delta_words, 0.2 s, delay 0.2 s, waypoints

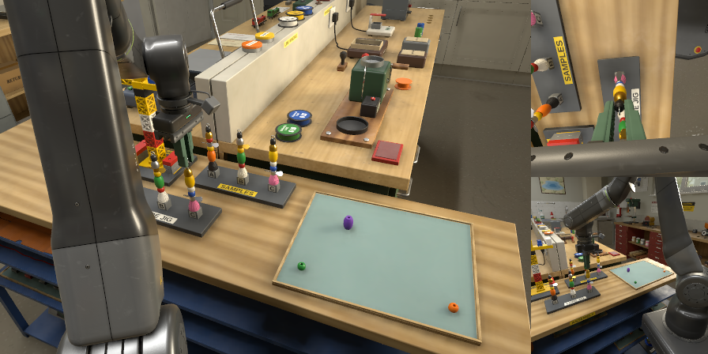R -186 445 707, 0 100 0, -39 0 -92, 12. Base. Camera 624, -2 58 82, 100 3 0

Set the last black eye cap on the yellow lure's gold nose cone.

R down 4 near 1 cw 1 open 10 B500500500
